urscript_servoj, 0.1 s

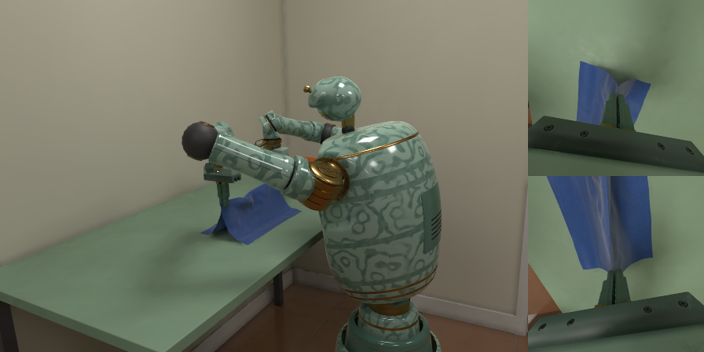R joints 106 37 -74 110 146 -134 34, 481 -148 115, 1 -1 -100, 100 1 1, 2. L joints 137 37 -112 111 142 -96 6, 480 157 115, 0 0 -100, 100 1 0, 2. Torso joints 203. Base. Camera -395 1278 548, 53 -82 -24, -85 -53 -5
servoj([1.8493, 0.6389, -1.2930, 1.9222, 2.5505, -2.3433, 0.5894]) # right
rq_move(251) # right
servoj([2.3882, 0.6479, -1.9602, 1.9289, 2.4854, -1.6713, 0.1064]) # left
rq_move(251) # left
set_torso([0.203])
set_base([0.000, 0.000, 0.0000])

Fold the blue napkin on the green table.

servoj([1.9559, 0.6544, -1.3214, 1.9602, 2.6590, -2.3376, 0.6340]) # right
rq_move(255) # right
servoj([2.4751, 0.6600, -1.9534, 1.9680, 2.5838, -1.7145, 0.1404]) # left
rq_move(255) # left
